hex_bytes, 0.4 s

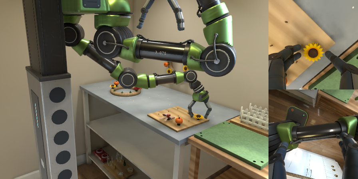R 87 21 807, -1 100 1, 90 1 -44, 126, tips 0 -75 146, 12 74 147, -12 74 147. L 378 531 1229, 0 100 0, 94 0 -33, 60, tips 0 39 146, 12 -38 147, -12 -38 147. Base. Camera 1371, 0 30 96, 100 -1 0

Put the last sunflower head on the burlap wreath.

8008008008008008000008008008008008008008008008008008008008008008009AB8007CA8008008377FF80083E800800800800
